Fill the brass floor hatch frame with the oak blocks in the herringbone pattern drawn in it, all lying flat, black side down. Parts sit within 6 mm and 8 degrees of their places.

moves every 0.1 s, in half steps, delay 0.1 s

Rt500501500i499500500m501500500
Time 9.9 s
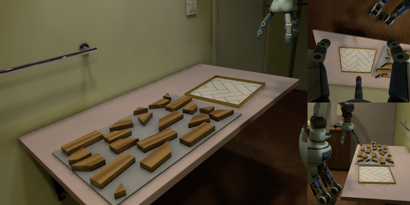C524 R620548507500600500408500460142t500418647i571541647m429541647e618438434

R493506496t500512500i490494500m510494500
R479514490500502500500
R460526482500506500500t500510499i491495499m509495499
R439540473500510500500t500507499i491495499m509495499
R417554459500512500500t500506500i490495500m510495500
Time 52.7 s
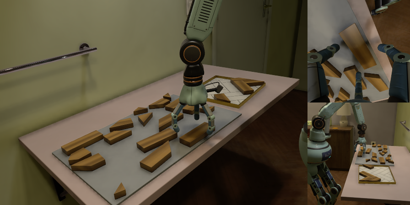C524 R526602442500600501472500404104t500440646i552530647m448530646e563462434

R500530500499502502500t500511500i490494500m511494500
R498528499t500507500i490494500m511494500
R500516500t500504500i490494500m511494500
R500506500t500508500i490494500m510494500
Rt500511500i489494500m510494500
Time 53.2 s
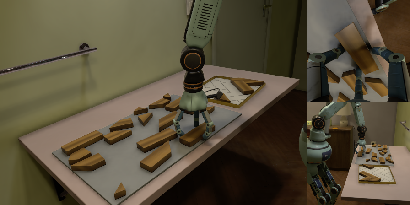C524 R525608441499600500471500404073t500453646i538522647m463522646e560465435

Rt500512500i495497500m504498500
Rt500500499i497499499
Rt500502499i493496498m506497498
Rt500504498i489493496m510495497
R500498500i490494497
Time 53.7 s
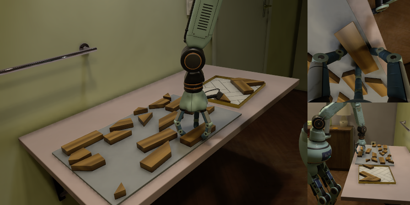C524 R525608441499600500471500404061t500460646i534519647m467518647e560465435

R500490500t500507499i489494497m510497498
R500480500
R502468504500502500500
R505460512i488494497
R515464528500506500500
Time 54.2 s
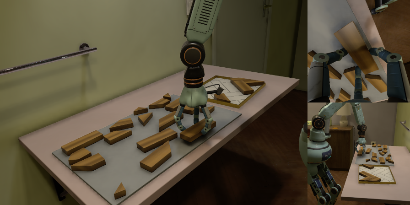C524 R526603442499600500471500404058t500462646i533518647m468516646e562463434

R524474546500510500500
R534486565498514499500
R542496580500518500500
R551500595500520500500
R556498604501522498500
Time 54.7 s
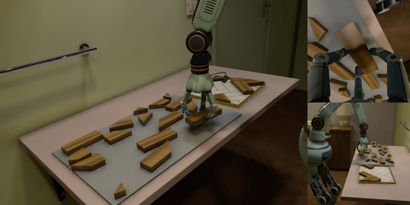C524 R534598458499600500459499409058t500462646i533518647m468516646e570459440

R558498609501524498500
R558500609501524498500
R556500610501524498500
R556500607501524498500
R556500607502524501500
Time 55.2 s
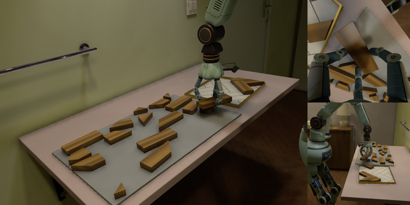C524 R548598485499600500442499419058t500462646i533518647m468516646e580461454

R558500609502524501500
R559502610501524498500
R556506607501522498500
R551508595501520498500
R545508583501518498500
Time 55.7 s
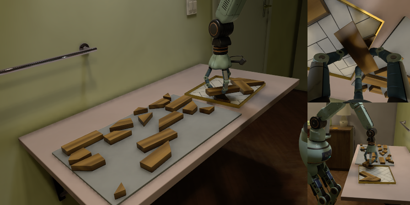C524 R563599515499600500426499433058t500462646i533518647m468516646e590469467

R534508565503514500500
R524508549503510500500i489493498m510498498
R515506531501508498500
R507504516
R503502505t500505499i488494497m509496498
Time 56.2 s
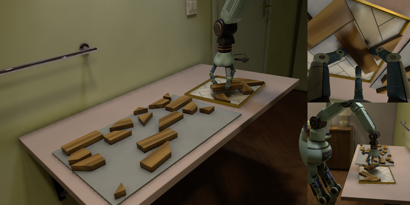C524 R572601531499600500418500443058t500462646i534518647m469517646e594476474

R502498501502500501500
R500498500
hold
hold
R500506497498500499500
R498510496497502497500
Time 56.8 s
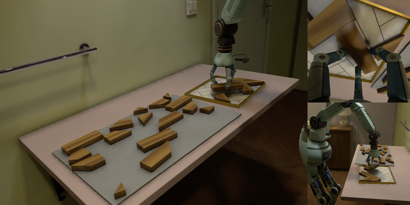C524 R572601532499600501418500443058t500462646i534518647m469516646e595476475

R497510497498502496500
R498510499
R500514497
R501518498
R501518498
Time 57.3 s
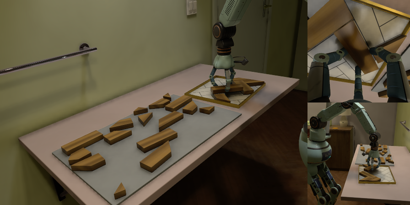C524 R572604531501600500417501444058t500462646i534518647m469516646e593479476

R503516500
R503510500
R504506498
Rm510498498
R501502498
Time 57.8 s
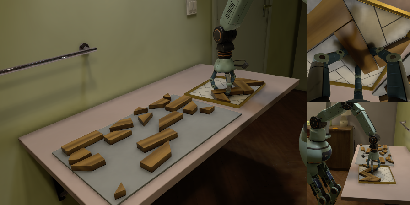C524 R573608531501600500417501444058t500462646i534518647m469516646e593481477

hold
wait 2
R500500500t500502500i494497499m505499499
Rt500501500i499500500m501500500
Rt500498500i502501500m498501500
R500496500t500496500i503502500m496502500
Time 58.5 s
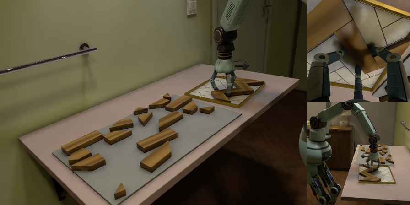C524 R573608531501600500417501444060t500462646i535518648m469516647e593481477

R500484500t500489500i508505499m489507500
R498470499t500478500i517511499m480513500
R491452489500502500500t500483500i514510499
R481440479500504500500
R468446460500506500500
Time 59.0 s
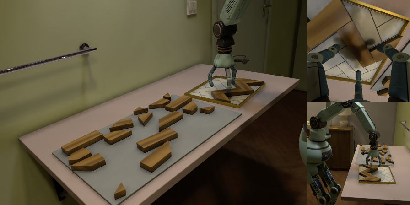C524 R572602530501600500417501445098t500442647i550528647m451527647e594477474

R454460443500508500500i501501500
R438480424500510500500m500501500
R427494410500514500500
R422500406499514502500
R422500403497514500500
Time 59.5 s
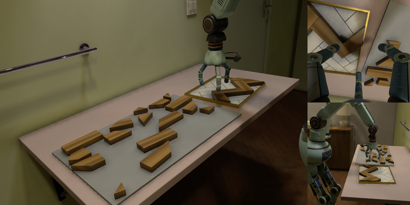C524 R556593510501600501411501453105t500440646i553530647m448530647e588466463

R424500404497514500500
R422500403499514502500
R424500404499514502500
R424500404500514500500
R422500406500514500500
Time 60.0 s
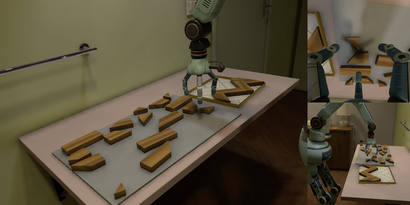C524 R536593484501600500406501465105t500440646i553530647m448530647e577462452

R421500405499514502500
R422504403499514502500
R424510404500514503500
R422516406500514503500
R424518407499514502500
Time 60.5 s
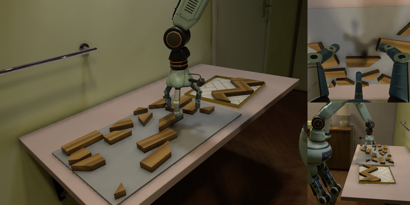C524 R515595458500600501402500478105t500440646i553530647m448530647e565463439

R432522414499514502500
R440522426499512502500
R454522443499508502500
R467520459499506502500
R479514475
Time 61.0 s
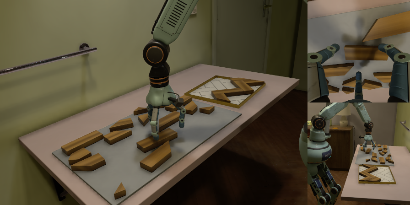C524 R499600438500600500401500489105t500440646i553530647m448530647e553470429

R488508487500502500500
R495504493
hold
hold
hold
R500518500t500512500i490494500m510494500
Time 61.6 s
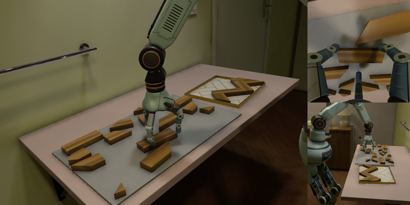C524 R496602435500600500401500490105t500440646i553530647m448530647e550472427

R500532500
R500528500i490494500m510494500
R500514500t500504500i490494500m510494500
Rt500503500i490494500m510494500
Rt500510500i490494500m510494500
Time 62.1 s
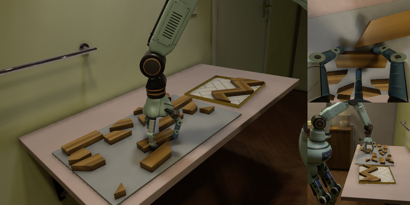C524 R496607435500600500401500490078t500452647i541523647m460523647e548475428

R500500500t500512500i490494500m510495500
Rt500512500i499500500m500501500
Rt500500499i497499499m504498499
Rt500501498i492496497m509494497
R500500500t500503498i489495497m512492496
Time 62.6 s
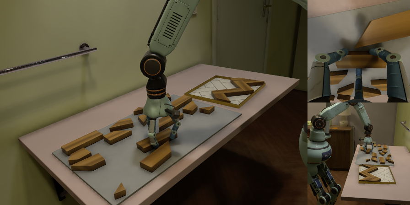C524 R497607435500600500401500490061t500462647i533519647m466520647e548475428

R500490500i491497498m511494497
R502478501t500506499i491498498m512494497
R505466504
R511462512500498500500
R521464528500492500500
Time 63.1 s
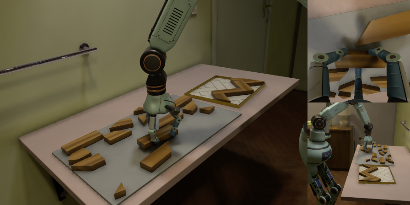C524 R497603435500600500401500490059t500462646i532516646m467518646e550473428

R532474543500488500500
R545486561500486500500
R559496576498482499500i491499498
R570500590500478497500
R575498600501476498500
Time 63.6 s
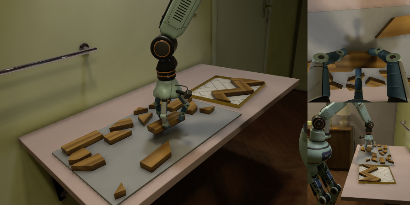C524 R507598449500600500402500478059t500462646i531516646m467518646e558466434

R578498603500474500500i491496498
R580498604500474500500
R578500603501476498500
R577500604501476498500i491497498
R577500604501474498500
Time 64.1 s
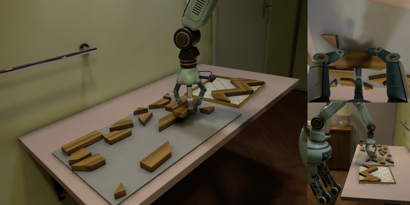C524 R528598476500600500410500457058t500462646i531516646m467518646e570465448

R578500603501474498500i491498498
R578500603501474498500
R578500603502474501500
R579498605502474501500i490498498
R578498603501476498500
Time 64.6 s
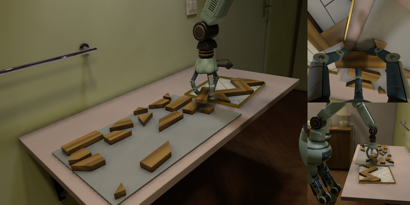C524 R549598505500600500423500436058t500462646i531516646m467518646e582468462

R578500603501476498500
R579502605501474498500
R577504604501474498500
R577506601503474500500
R572506592502478501500
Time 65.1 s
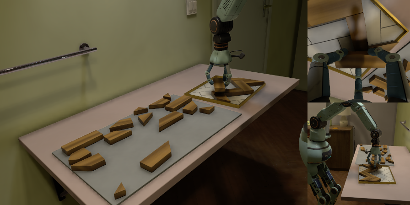C524 R570598533500600500440500420058t500462646i531516646m467518646e594476474

R561508580500480500500
R547510563501484498500
R535510545503490500500
R521506528503494500500
R511502515
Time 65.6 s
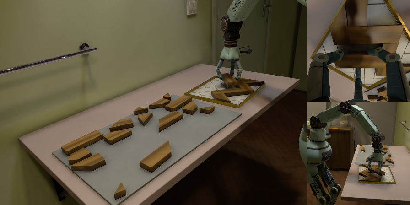C524 R584600552500600500453500411058t500462646i531516646m467518646e602488483

R505500507500498500500
hold
hold
hold
R500506497
R502512494498498499500
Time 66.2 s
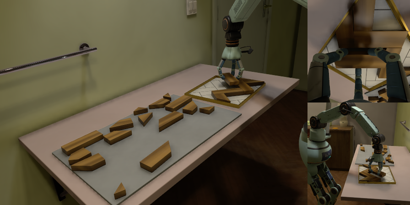C524 R587601555500600500456500410058t500462646i531516646m467518646e603490484

R501512496
R498510499500498494500
R496510499500500487500i490499498
R496510499501500483500
R494510498501500480500
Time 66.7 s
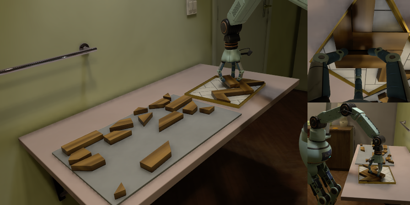C524 R587604554505600500457502410058t500462646i531516646m467518646e601492485

R496510499502500479500
R497508500501500483500i491497498
R500504497500500487500
R501500498501500493500
R500500497
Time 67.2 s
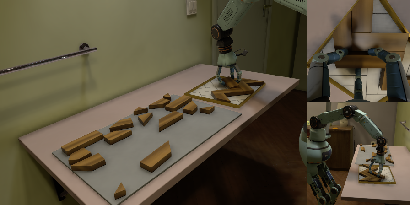C524 R587606554521598501458510410058t500462646i531516646m466518647e596496485

hold
R500500500
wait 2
R500500500t500504499i493498498m509496498
Rt500501500i498499500m503499500
Rt500499500i501501500m499500500
